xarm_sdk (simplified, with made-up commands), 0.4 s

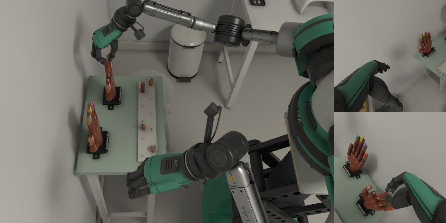R 690 -278 230, 4 -4 -100, 89 45 1, 9, tips 15 36 124, 24 58 125, 6 61 125, -10 43 56, -22 42 51. L 478 218 375, 0 0 -100, -100 0 0, 96, tips 15 12 123, 21 -106 124, 4 -106 125, -13 -107 122, -28 -104 102. Base. Camera 494 484 1023, -3 -58 -82, -100 -5 7
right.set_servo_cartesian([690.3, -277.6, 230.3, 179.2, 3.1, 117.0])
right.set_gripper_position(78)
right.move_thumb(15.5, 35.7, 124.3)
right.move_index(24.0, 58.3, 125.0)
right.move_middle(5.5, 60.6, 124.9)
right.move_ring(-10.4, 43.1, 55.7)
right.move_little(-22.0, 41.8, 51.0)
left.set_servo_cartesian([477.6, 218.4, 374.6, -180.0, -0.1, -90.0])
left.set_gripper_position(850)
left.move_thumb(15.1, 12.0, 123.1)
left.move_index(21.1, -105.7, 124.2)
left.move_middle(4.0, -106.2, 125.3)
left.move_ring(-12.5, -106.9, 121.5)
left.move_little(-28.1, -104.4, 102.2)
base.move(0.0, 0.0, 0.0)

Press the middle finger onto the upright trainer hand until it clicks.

right.set_servo_cartesian([689.6, -277.3, 217.2, 178.9, 2.9, 117.0])
right.set_gripper_position(0)
right.move_thumb(16.5, 47.7, 120.3)
right.move_index(22.8, 52.9, 123.0)
right.move_middle(5.5, 54.2, 122.0)
right.move_ring(-10.6, 43.4, 55.6)
right.move_little(-21.6, 41.8, 50.9)
left.set_servo_cartesian([477.3, 218.1, 374.7, -180.0, -0.1, -90.0])
base.move(-0.1, -0.1, 0.0)
